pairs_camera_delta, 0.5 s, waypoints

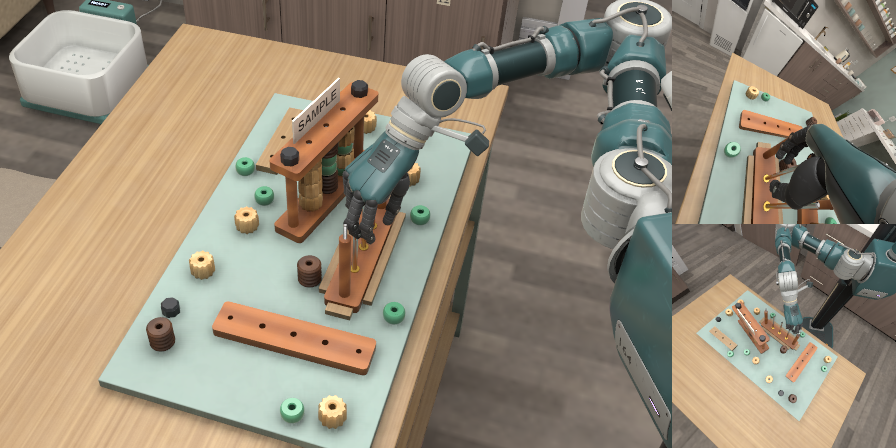R 61 2 1277, -4 68 73, -73 48 -49, 30, tips 15 24 125, 24 69 126, 6 70 126, -9 41 65, -22 39 59. Base. Camera 1064, 0 -69 -72

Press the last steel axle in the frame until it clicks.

position x=+3 y=-2 z=-2 rotation rx=-0.2 ry=+1.5 rz=-1.7 grip=+1 thumb thumb_x=+0 thumb_y=+0 thumb_z=+0 index index_x=+0 index_y=+0 index_z=+0 middle middle_x=+0 middle_y=+1 middle_z=+0 ring ring_x=+0 ring_y=-1 ring_z=+2 little little_x=+0 little_y=+0 little_z=+0 | base forward=+0 left=+0 turn_left=+0.0
